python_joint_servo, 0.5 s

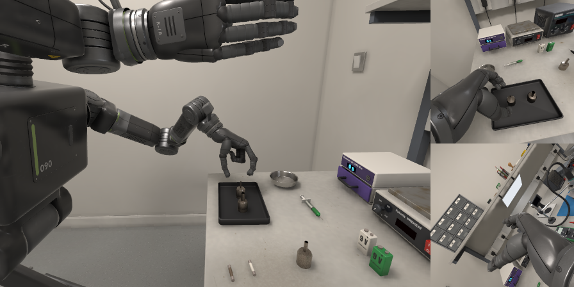R joints 151 48 -115 132 -153 78 12, 527 -150 427, 82 56 9, 56 -83 3, 96, tips 15 -12 123, 21 106 124, 4 106 125, -13 107 122, -28 104 102. L joints 59 33 -40 116 40 -87 70, 544 95 76, 7 -44 -90, -99 -15 0, 52, tips 15 -13 124, 24 -80 125, 7 -80 125, -10 -40 64, -22 -40 58. Torso joints 181. Camera 470 -493 351, 1 95 -30, 100 -2 -1
right.servo_j([2.630, 0.846, -2.005, 2.310, -2.669, 1.356, 0.210])
right.gripper.move(0.096)
right.move_thumb(0.015, -0.012, 0.123)
right.move_index(0.021, 0.106, 0.124)
right.move_middle(0.004, 0.106, 0.125)
right.move_ring(-0.013, 0.107, 0.122)
right.move_little(-0.028, 0.104, 0.102)
left.servo_j([1.033, 0.574, -0.694, 2.019, 0.704, -1.521, 1.228])
left.gripper.move(0.052)
left.move_thumb(0.015, -0.013, 0.124)
left.move_index(0.024, -0.080, 0.125)
left.move_middle(0.007, -0.080, 0.125)
left.move_ring(-0.010, -0.040, 0.064)
left.move_little(-0.022, -0.040, 0.058)
torso.move(0.181)

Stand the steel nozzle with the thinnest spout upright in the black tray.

right.servo_j([2.632, 0.846, -2.004, 2.310, -2.667, 1.356, 0.209])
left.servo_j([1.262, 0.551, -0.620, 1.989, 0.879, -1.713, 1.229])
left.gripper.move(0.080)
left.move_thumb(0.015, 0.001, 0.124)
left.move_index(0.024, -0.094, 0.125)
left.move_middle(0.007, -0.095, 0.125)
left.move_ring(-0.010, -0.040, 0.066)
left.move_little(-0.021, -0.040, 0.059)
